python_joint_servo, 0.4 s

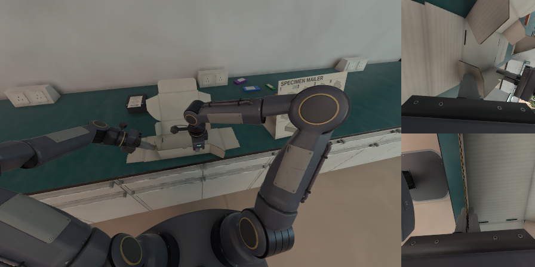R joints 1 29 37 104 -38 68 -35, 411 -72 54, 3 0 -100, 100 -3 3, 3. L joints 27 30 23 99 22 60 -19, 461 135 51, -2 -77 -64, -1 -64 77, 0. Torso joints 412. Base. Camera 50 -15 573, 65 -13 -75, -20 -98 0
right.servo_j([0.015, 0.514, 0.651, 1.815, -0.667, 1.189, -0.607])
right.gripper.move(0.003)
left.servo_j([0.467, 0.516, 0.397, 1.719, 0.377, 1.054, -0.333])
left.gripper.move(0.000)
torso.move(0.412)
base.move(0.000, 0.000, 0.000)

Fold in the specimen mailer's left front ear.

right.servo_j([0.016, 0.515, 0.652, 1.816, -0.667, 1.189, -0.614])
right.gripper.move(0.000)
left.servo_j([0.369, 0.521, 0.424, 1.792, 0.404, 0.920, -0.267])
